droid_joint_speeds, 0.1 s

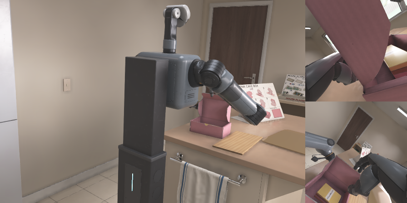R joints 35 38 -49 141 9 -97 62, 478 -30 274, 27 6 -96, 95 17 28, 51, tips 17 13 124, 27 81 125, 6 81 124, -16 81 121. L joints 37 28 -32 71 99 -53 -61, 631 31 45, 5 -47 -88, -32 83 -46, 0, tips 17 -43 123, 24 -54 125, 6 -51 124, -13 -41 61. Torso joints 783. Base. Camera -1009 -811 557, 74 63 -22, 66 -75 5

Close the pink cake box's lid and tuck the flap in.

[0.44, -0.25, 0.29, -0.70, 0.39, 0.05, -0.17, 0.48, -0.005, -0.018, 0.000, 0.000, 0.000, 0.000, 0.000, -0.013, 0.000, 0.000, 0.000, 0.000, 0.00, 0.00, 0.00, 0.01, 0.00, 0.00, 0.00, 1.00, 0.000, 0.000, 0.000, 0.000, 0.000, 0.000, 0.000, 0.013, -0.001, 0.000, 0.000, 0.000, 0.000, 0.000, 0.000, 0.00]
